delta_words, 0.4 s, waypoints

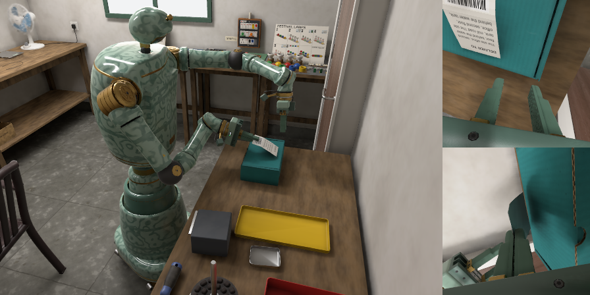R 140 667 1120, 94 24 -25, -23 97 4, 0. L 261 646 1179, 2 96 -28, 28 26 92, 34. Base. Camera 794, 0 53 85, 100 0 0

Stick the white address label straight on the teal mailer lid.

R left 4 down 23 tipright 1 L left 13 down 10 near 23 tipaway 4 ccw 1 tipright 1 B500500500
